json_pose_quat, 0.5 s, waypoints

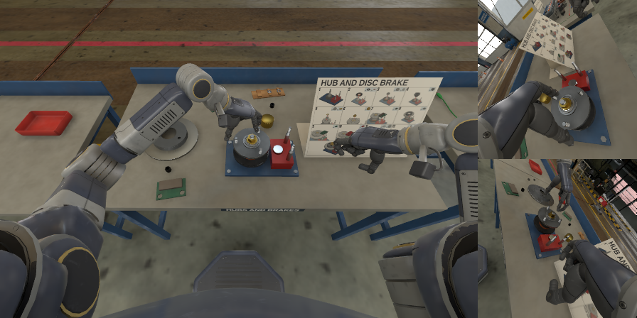R 381 -310 207, 0 1 -100, 70 71 1, 28, tips 17 17 107, 16 77 107, 6 43 74, -10 41 66, -21 40 59. L 510 -13 183, 1 0 -100, -42 91 0, 92, tips 15 8 124, 23 -97 127, 7 -102 125, -10 -41 66, -21 -39 59. Base. Head 0 57. Camera 104 -3 654, 54 0 -84, 0 -100 0
{"right": {"position": [0.381, -0.310, 0.207], "rotation": [0.001, 0.381, 0.925, 0.003], "gripper": 0.028, "thumb": [0.017, 0.017, 0.107], "index": [0.016, 0.077, 0.107], "middle": [0.006, 0.043, 0.074], "ring": [-0.010, 0.041, 0.066], "little": [-0.021, 0.040, 0.059]}, "left": {"position": [0.510, -0.013, 0.183], "rotation": [0.003, -0.215, 0.977, 0.000], "gripper": 0.092, "thumb": [0.015, 0.008, 0.124], "index": [0.023, -0.097, 0.127], "middle": [0.007, -0.102, 0.125], "ring": [-0.010, -0.041, 0.066], "little": [-0.021, -0.039, 0.059]}, "base": [0.000, 0.000, 0.000], "head": [0.002, 0.999]}

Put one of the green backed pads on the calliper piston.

{"right": {"position": [0.381, -0.308, 0.208], "rotation": [0.001, 0.381, 0.925, 0.002], "thumb": [0.017, 0.017, 0.106], "middle": [0.006, 0.044, 0.073], "ring": [-0.010, 0.040, 0.066], "little": [-0.021, 0.040, 0.058]}, "left": {"position": [0.444, 0.147, 0.122], "rotation": [0.001, -0.133, 0.991, 0.000], "gripper": 0.094, "thumb": [0.015, 0.009, 0.124], "index": [0.023, -0.102, 0.125], "middle": [0.007, -0.103, 0.125]}}
